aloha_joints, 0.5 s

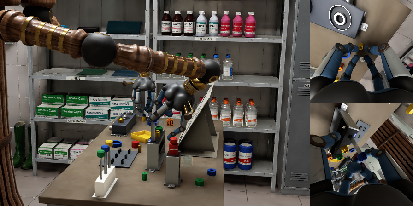R joints 17 79 -96 57 124 -104 -124, 651 -31 199, -69 22 -68, -67 15 73, 46, tips 0 -91 179, 23 5 182, 0 -26 113, -22 1 181. L joints 96 70 -99 98 69 -84 -19, 489 674 70, 0 0 -100, -92 39 0, 28, tips 0 24 179, 24 0 179, 0 -24 178, -24 0 178. Torso joints 413. Base. Camera 872 -1638 601, -14 97 -21, 99 14 1
[1.681, 1.226, -1.731, 1.705, 1.202, -1.467, -0.326, 0.14, 0.000, 0.024, 0.179, 0.024, 0.000, 0.179, 0.000, -0.024, 0.178, -0.024, 0.000, 0.178, 0.300, 1.375, -1.676, 0.998, 2.157, -1.808, -2.156, 0.23, 0.000, -0.091, 0.179, 0.023, 0.005, 0.182, 0.000, -0.026, 0.113, -0.022, 0.001, 0.181, 0.413, 0.000, 0.000, 0.000]

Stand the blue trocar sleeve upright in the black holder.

[1.680, 1.227, -1.731, 1.705, 1.202, -1.467, -0.326, 0.15, 0.000, 0.024, 0.179, 0.025, 0.000, 0.179, 0.000, -0.024, 0.179, -0.025, 0.000, 0.179, 0.306, 1.378, -1.670, 1.012, 2.156, -1.810, -2.145, 0.23, 0.000, -0.091, 0.179, 0.011, 0.001, 0.176, 0.000, -0.025, 0.114, -0.010, 0.000, 0.175, 0.412, 0.000, 0.000, 0.000]
